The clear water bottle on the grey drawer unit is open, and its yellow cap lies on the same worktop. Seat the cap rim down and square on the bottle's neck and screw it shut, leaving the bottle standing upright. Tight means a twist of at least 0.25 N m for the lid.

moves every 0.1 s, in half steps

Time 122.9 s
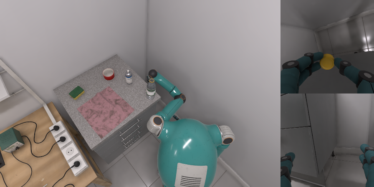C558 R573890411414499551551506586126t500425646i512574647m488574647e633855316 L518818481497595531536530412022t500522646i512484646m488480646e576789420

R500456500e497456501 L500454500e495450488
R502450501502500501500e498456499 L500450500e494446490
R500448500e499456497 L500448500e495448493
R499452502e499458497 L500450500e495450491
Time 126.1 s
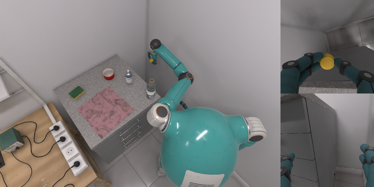C558 R573814412414499551551504586126t500425646i512574647m488574647e631784315 L518741481497595532536531412022t500522646i512484646m488480646e568708408

R500460500e496456503 L500460500e490448484
R501464498e496456503 L501466498e488450483
R499470497e496456505 L501472498e485454481
R499478497e495458506 L500478500499500502500e481458480
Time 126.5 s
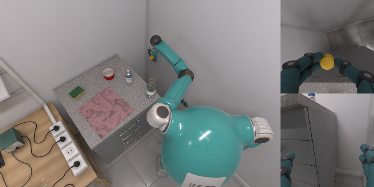C558 R573807412414499551551504586126t500425646i512574647m488574647e630774316 L518734481497595532536531412022t500522646i512484646m488480646e565697404

R499486497e496470505 L500488500e485468486
R500494496497500501500e496484500 L500500500498500499500e490484493
R501502494 L500508500
R500498500 L499498502500500500500
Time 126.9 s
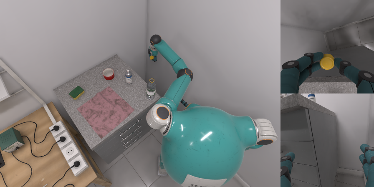C558 R573806411414499551551506586126t500425646i512574647m488574647e629770316 L518735481497595531536530412022t500522646i512484646m488480646e562693402

R499496502500500500500
L500492500
hold
hold
L498492499500498500500
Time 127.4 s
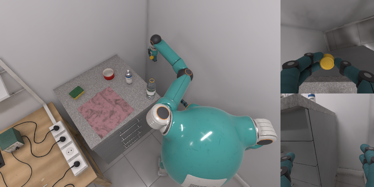C558 R572806411414499551551506586126t500425646i512574647m488574647e629770316 L518734481497595531536530412022t500522646i512484646m488480646e562693403

R502498501 L494480495
L487466489497496501500e499470502
L480450481496492500500e499452502
L474436472494490499500e499438502
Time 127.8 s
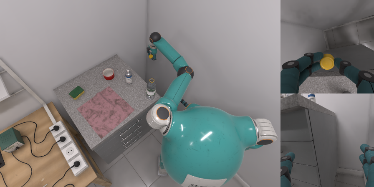C558 R573806411414499551551506586126t500425646i512574647m488574647e629770316 L516730480496596529538529412022t500522646i512484646m488480646e562687403

L469428458492488498500e501430498
L469420445490486497500e504420491
L472418430489486499500t500488496i500510496m500512495e509412482
L474424416487488498500e513412473
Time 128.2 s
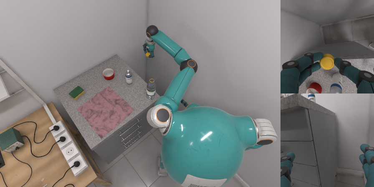C558 R573806411414499551551506586126t500425646i512574647m488574647e629770316 L509712467495597522548522415022t500522646i512484646m488481646e563670401

L479430403488488497500e518410464
L487442391487490496500e521412452
L496452386486494497500e526418443
L505460386487496498500e527424435
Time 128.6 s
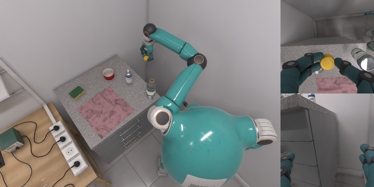C558 R573806411414499551551506586126t500425646i512574647m488574647e629770316 L507699444497599513554513417022t500522646i512485646m488481645e568651391

L510476389486498497500e525436436
L511476396488502497500e521440435
L512488408490504497500e517454442
L513492419492504498500e518464446
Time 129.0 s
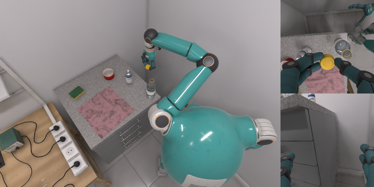C558 R573806411414499551551506586126t500425646i512574647m488574647e629770316 L509695421499600505553504416022t500522646i512485646m488481645e573639377

Re499500502 L512492435492504498500e512470453
L510494452494504499500e508476461
L507498468496504500500i500509497m500511497e507490477
L503496484e504494487
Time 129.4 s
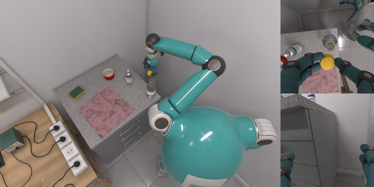C558 R573806411414499551551506586126t500425646i512574647m488574647e629770316 L512693410500600501551501414022t500522646i512485646m488481645e575634368

L500500496e500496496
Lt500491497i500506498m500508497
L499502502498500499500
L500498500
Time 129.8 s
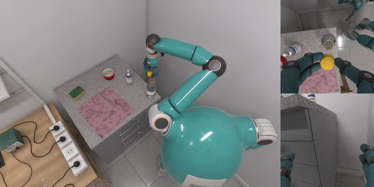C558 R573806411414499551551506586126t500425646i512574647m488574647e629770316 L512694409500600500550500414023t500522646i512485646m488481646e575633368

R497490501498496499500t500503500i500499500m500499500
R488468501493486496500t500507503i500494502m500494502
R479442501486476493500t500503500i500497500m500497500
R472418502482468491500t500507502i500494502m500494502
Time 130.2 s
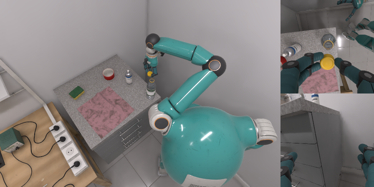C558 R571801411411503545545508589126t500429647i512571647m488571648e633770317 L512693409500600500550500414023t500522646i512485646m488481645e575633368

R465404503480466490500t500498498i500501499m500501499
R462400501483468489500t500502500i500498500m500498500
R461400498485474490500t500497499i500502499m500502499
R459400498489478490500t500504501i500498501m500498501
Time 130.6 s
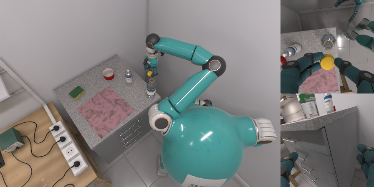C558 R562778410403516519522519596121t500431647i512569647m488569648e641770328 L512693409500600500550500414023t500522646i512485646m488481645e575633368

R459402498491480491500t500498499i500501499m500501499 L500500500
R459402498495486491500
R455402496498490490500e482488556
R454402493502494492500
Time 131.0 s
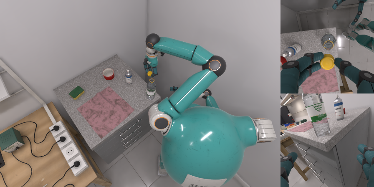C558 R553757409403524507512521597123t500429646i512569647m488569647e640767341 L512693409500600500550500414023t500522646i512485646m488481645e575633368

R454404493505500494500
R453404490510506494500
R453404488512510493500
R452404485517514493500
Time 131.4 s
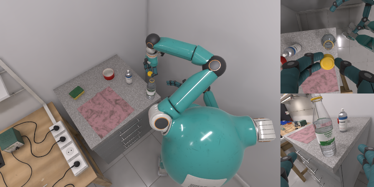C558 R542736407405529512516514598124t500429646i512570647m488570647e633764352 L512693409500600500550500414023t500522646i512485646m488481645e575633368

R453412486519516494500
R461428488518516495500
R473450491514512498500
R487476494507506499500
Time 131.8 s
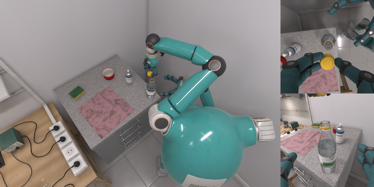C558 R534720405408530526527501596124t500429646i512570646m488570647e624760357 L512693409500600500550500414023t500522646i512485646m488481645e575633368

hold
hold
R489520504502500505500t500503500i500497500m500497500
R474540507503500508500t500511500i500489500m500489500
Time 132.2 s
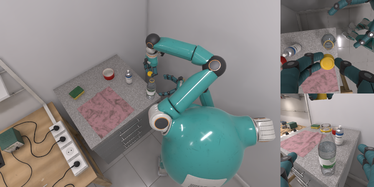C558 R533721405408529527528500596123t500430646i512569647m488569647e624760356 L512693409500600500550500414023t500522646i512485646m488481645e575633368

R460552509504500511500t500512500i500488500m500488500
R451554514505500513500t500510500i500488500m500489500
R446552516505500516500t500506500i500488500m500489500e485510466
R441546516505500516500t500504500i500488500m500488500e477504478
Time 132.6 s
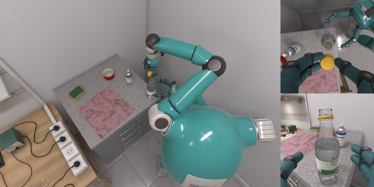C558 R523732408406519528528499596095t500443646i512554647m488555647e622763349 L512693409500600500550500414023t500522646i512485646m488481645e575633368

R434538517504500515500t500505500i500488500m500488500
R433530518505500513500t500507500i500488500m500488500e483488516
R440518517505500513500t500508500i500488500m500488500e493484532
R452514516502500510500t500509500i500488500m500488500e490484529
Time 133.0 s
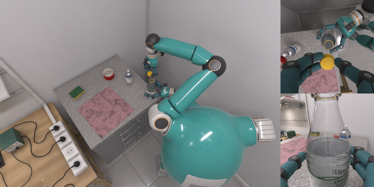C558 R509738412404508528528499596073t500450646i512539647m488540647e618761351 L512693409500600500550500414023t500522646i512485646m488481645e575633368

R465510512501500507500t500509500i500490500m500489500
R477502506502500505500t500509500i500495500m500495500
R489502504t500509500i500496500m500496500
Rt500511500
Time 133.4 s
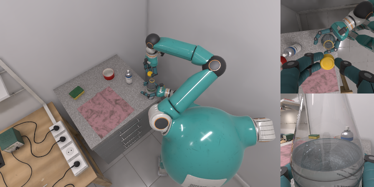C558 R503740413404504528528500596053t500461646i512531647m488531647e616759354 L512693409500600500550500414023t500522646i512485646m488481645e575633368

R500498500t500502499i500496499m500496499
Rt500508498i500492498m500492498
Rt500506500i500496500m500496500
Rt500505501i500496501m500496501 L500504500
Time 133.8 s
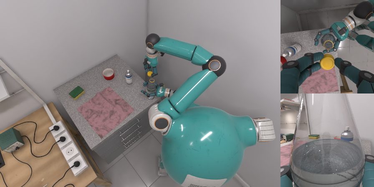C558 R503739414404504528528500596038t500469645i512524646m488525646e616759354 L512693409500600500550500414023t500522646i512485646m488481645e575633368

Rt500504501i500497501m500497501 L501508498e510516507
Rt500505500i500496500m500495500 L503512499e512524512
Rt500506500i500501500m500495500 L503514499e510522512
Rt500506500i500501500m500495500 L501514498
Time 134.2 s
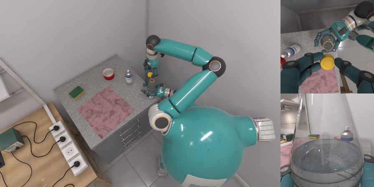C558 R503739414404504528528500596031t500474646i512522647m488521647e616760354 L512695409500600500550500414023t500522646i512485646m488481645e577637370

Rt500506500m500495500 L501514498
Rt500506500m500501500 L501514498
Rt500506500m500502500 L501514498
Rt500506500m500502500 L501514498
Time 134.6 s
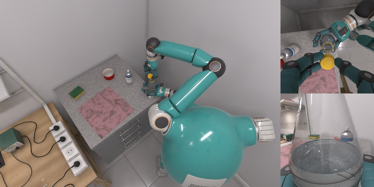C558 R503739414404504528528500596023t500481646i512523647m488519647e616760354 L512699409500600500550500414023t500522646i512485646m488481645e577639371

Rt500506500 L501514498
Rt500503498i500497499m500497499 L501516498m500507498
Rt500508496i500491498m500491497 L503514499
Rt500514493i500486496m500485495 L503512499
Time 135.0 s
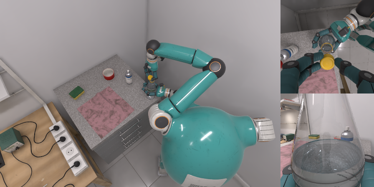C558 R503739413404504528528500596016t500487645i512522646m488519646e616760354 L512702408500600500551500414023t500522646i512485646m488481646e578640371

Rt500515493i500487496m500486495 L501510498
Rt500512495i500490497m500490497
Rt500511496
Ri500497500m500496500
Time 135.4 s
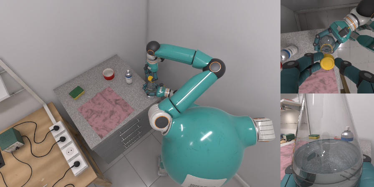C558 R503739413404504528528500596000t500496641i512509642m488507642e616760354 L513703408500600500550500414023t500522646i512485646m488481646e578641372

Rt500510496i500497500m500495499
L502500501
Rt500510496i500496499m500493498 L508500506
L515504514
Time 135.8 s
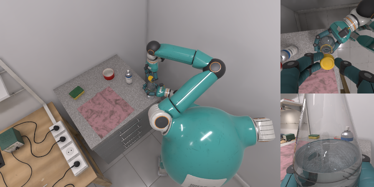C558 R503739413404504528528500596000t500497641i512509643m488507643e616760354 L513703409500600500550500414023t500522646i512485646m488481646e579641372

L514512513
L509518509
L503518504e503502499
L500516500
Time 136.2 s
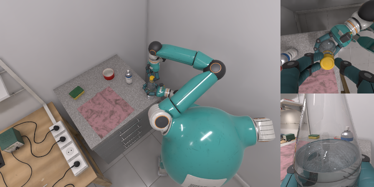C558 R503739413404504528528500596000t500497642i512508643m488507643e616759354 L515706411500600500550500414023t500522646i512485646m488481646e580644372

L500512500
L500512500
hold
hold
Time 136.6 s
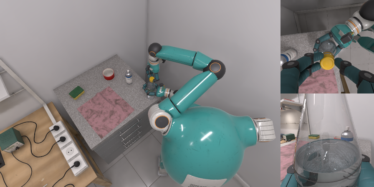C558 R503739413404504528528500596000t500497642i512508643m488507643e616759354 L515709411500600500551500414023t500522646i512485646m488481646e580644372

hold
L500502500500516500500t500486495i500509497m500511497
L501504498500542500500t500482493i500512495m500514495
L501504498500564500500
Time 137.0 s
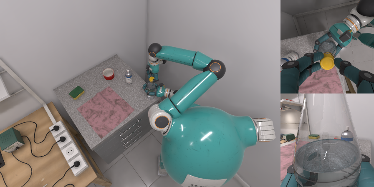C558 R503739414404504528528500596000t500497642i512508643m488507643e616759354 L516709411500600500537500407022t500522645i512485646m488481646e580643372

L501504498499578502500
L501506498499586502500t500481493i500513495m500515495
L499506497499588502500t500483494i500512496
L499508497500588500500t500480492i500514495m500516494
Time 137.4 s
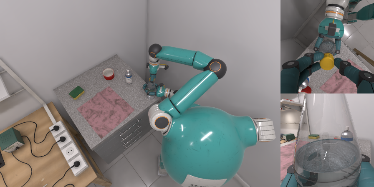C558 R503739414404504528528500596000t500497642i512508643m488507643e616759354 L516710410500600500476500403021t500521645i512485646m488481646e579640370

L499508497498588499500t500478491i500516494m500518493
L497508496497588501500t500476489i500518493m500520492
L496506498499588502500
L496504498499588502500t500476490i500517493
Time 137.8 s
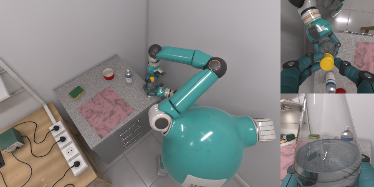C558 R503739413404504528528500596000t500497642i512508643m488507643e616759354 L516710410500600500427500432021t500521645i512485646m488481645e576635368

L496504498499588502500
L496504498500588500500
L496504498498588499500
L496504498497588501500
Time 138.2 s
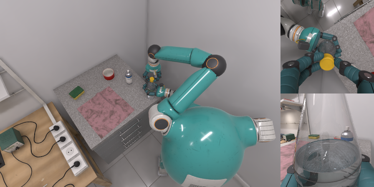C558 R503739413404504528528500596000t500497642i512508643m488507643e616759354 L515710409501600500400501499021t500521645i512486646m488481645e572630366

L498504499499588502500
L498504499499588502500
L497504501499588502500
L497502501499590502500
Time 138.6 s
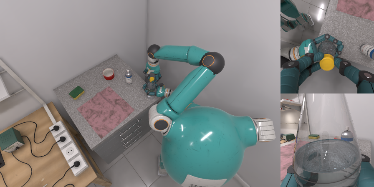C558 R503739413404504528528500596000t500497642i512508643m488507643e616759354 L515710410500600500421500561021t500521645i512486646m488481645e568623364

L497502501500590500500
L497502501500588500500
L497502501499588502500
L499500502499588502500
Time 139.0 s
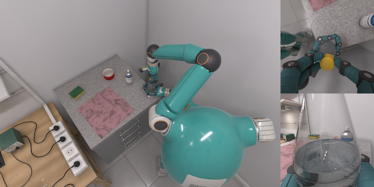C558 R503739413404504528528499596000t500497642i512508643m488507643e616759354 L514710410500600500476500597021t500521645i512486646m488481645e562618362

L499500502499588502500
L499502502500588500500t500478491i500515494m500518493
L499502502500584500500t500483494i500511496m500514495
L500500500499578502500t500481492i500513495m500516494
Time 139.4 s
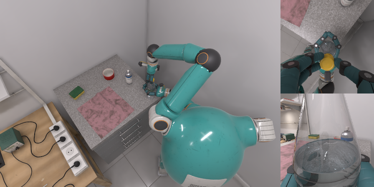C558 R503739413404504529529499596000t500497642i512508643m488507643e616759354 L514710410500600500532500595021t500521645i512486646m488481645e562619363

L500502500499566502500t500478491i500515494m500518493
L500502500500554500500t500475489i500517493m500520492
L500500500500546500500
L500502500500544500500
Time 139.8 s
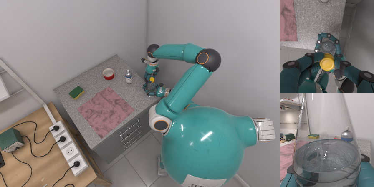C558 R503739413404504529529499596000t500497642i512508643m488507643e616759354 L514710411500600500574500567021t500521645i512486646m488481645e562619363

L500502500500546500500
L500502500499546502500
L500502500497546501500
L500502500497544501500
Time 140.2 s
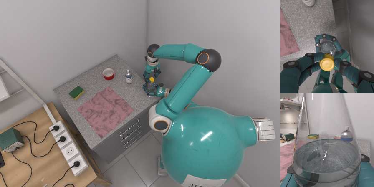C558 R503739414404504529529499596000t500497642i512508643m488507643e616759353 L515710411500600500591500542020t500521645i512486645m488481645e563619363

Rt500509496m500492497 L498502499500534500500
L499502497500522500500
R500500500500500500500 L500500500500500500500
hold
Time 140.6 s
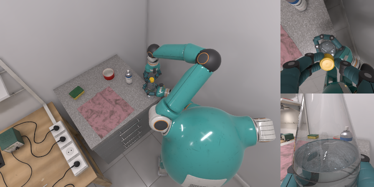C558 R503739414405504530530499595000t500497642i512508643m488506643e615759352 L515710411501600500597499526020t500521645i512486646m488481645e563620363

hold
hold
hold
Rt500508496m500493498 L500500500500500500500t500477491i500515494m500519493
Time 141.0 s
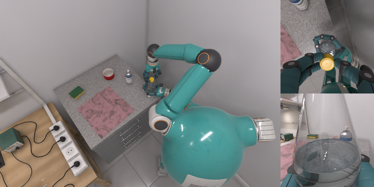C558 R503739414405504530530499595000t500497642i512508643m488506643e615759352 L515710411501600500596499527021t500521645i512486646m488481645e563620363

Rt500504498i500499500m500497499 L500500500500494500500t500489496i500508497m500509497e512510503
Rt500499500i500501500m500501500 L500500500500488500500t500501500i500500501m500501500e522522509
Rt500498500i500502500m500502500 L500498500500490500500t500502500i500499500m500499500e522522509
Rt500498500i500503500m500503500 L500496500t500502500i500497500m500497500e517516506
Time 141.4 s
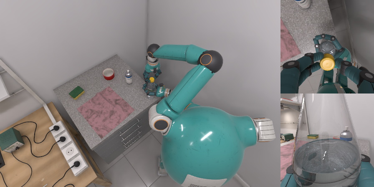C558 R503739414405504530530499595000t500494643i512509643m488508643e615760353 L515710411501600500594499534024t500524645i512485646m488480646e566623365

Rt500498499i500504500m500503500 L500488500502500501500t500502500i500496500m500496500e514510498
Rt500487501i500511502m500510502 L500480500504500500500t500508500i500486500m500491500e513506491
Rt500476502i500524503m500523503 L499470502509500500500t500516500i500479500m500483500e517508488
Rt500467501i500534502m500535501 L497462505511502501500t500513500e521512488
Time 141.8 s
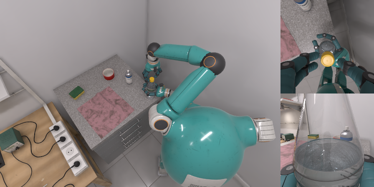C558 R503740414405504529529499596021t500482644i512521645m488519645e616759353 L514706411501600504594498534043t500532646i512472647m488471646e570625363

Rt500470501i500538500m500536500 L494458508511502501500i500489500m500491500e520512492
Rt500473501i500529500m500529500 L492464512509500500500t500503500i500495500e513516504
Rt500476500i500523500m500521500 L489464517511500501500m500498501e510514507
R504500500t500474500i500516501m500523500 L489466522511500501500e508514511
